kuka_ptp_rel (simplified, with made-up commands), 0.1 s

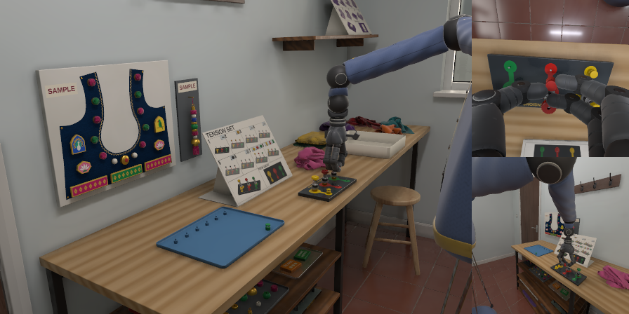R joints 109 66 -126 103 -70 3 34, 681 -551 87, 0 0 -100, -3 100 0, 3, tips 0 -15 158, 15 16 161, -15 5 159. Torso joints 724. Camera 3 915 581, 61 -75 -26, -78 -62 -4

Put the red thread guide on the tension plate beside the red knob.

PTP_REL {A1 -0.39, A2 -0.15, A3 -0.46, A4 -0.16, A5 0.78, A6 -0.22, A7 -0.03}
GRIP(0.0)
SET_torso({t1 -1.2})
